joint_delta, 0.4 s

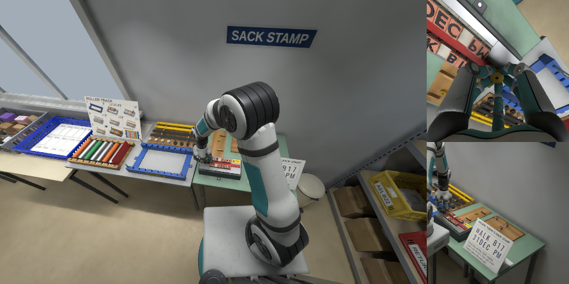R joints -28 31 114 0 35 -38, 483 231 96, 0 0 -100, 40 92 0, 21, tips 0 -21 147, 18 -6 147, 10 14 148, -9 16 147, -20 -6 146. Torso joints 730. Base. Camera 18 186 850, 62 -2 -78, -3 -100 0

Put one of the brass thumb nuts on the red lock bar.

R501500500499502984484t500511494i487505492m489486489r510483489l514505492 B500500500
